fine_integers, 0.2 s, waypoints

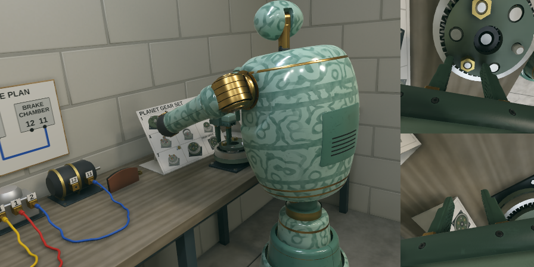R 513 -164 146, 0 -1 -100, -100 7 0, 46. L 393 43 114, 1 0 -100, -97 -23 -1, 46. Base. Camera -717 870 557, 81 -52 -28, -56 -83 -9
51329,-16430,14593,21361,-22925,22,4552,39290,4316,11374,-24577,19493,-151,4553,0,0,0

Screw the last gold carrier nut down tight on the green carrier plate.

51324,-16419,14616,21362,-22926,26,4552,39329,5124,12640,-25080,18835,-150,4553,5,-4,-1
